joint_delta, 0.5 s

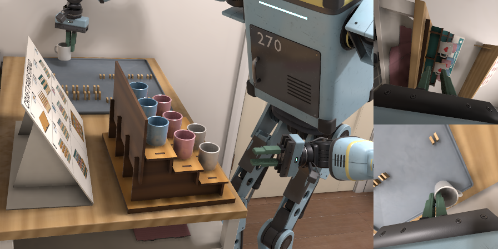R joints 95 81 -95 56 98 -70 -71, 378 -740 79, 3 -3 -100, 71 -70 5, 5. L joints 60 50 -122 125 -80 -80 24, 309 138 59, 90 -43 1, -1 0 100, 24. Torso joints 461. Base. Camera 1254 825 724, -62 -64 -46, -75 65 12

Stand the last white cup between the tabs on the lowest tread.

R509576536814399472842495 B500500500
